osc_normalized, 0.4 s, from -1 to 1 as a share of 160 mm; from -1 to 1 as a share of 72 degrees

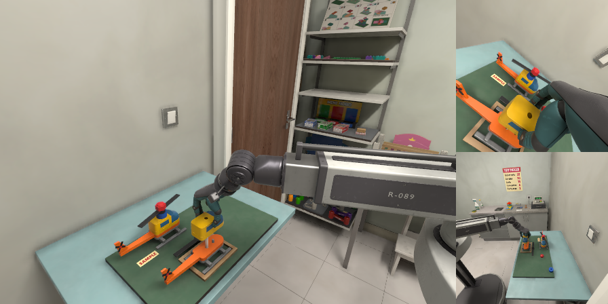R 676 121 160, -1 0 -100, 98 -20 0, 45, tips 16 15 122, 23 75 123, 6 75 123, -8 29 64, -17 30 56. Base. Camera 351 610 613, 43 -82 -37, -88 -47 2

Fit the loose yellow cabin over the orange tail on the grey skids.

[0.000, 0.000, -0.030, 0.000, 0.000, 0.000, 0.35, 0.000, 0.000, 0.000, 0.000, 0.000, 0.000, 0.000, 0.000, 0.000, 0.000, 0.000, 0.000, 0.000, 0.000, 0.000, 0.000, 0.000, 0.000]
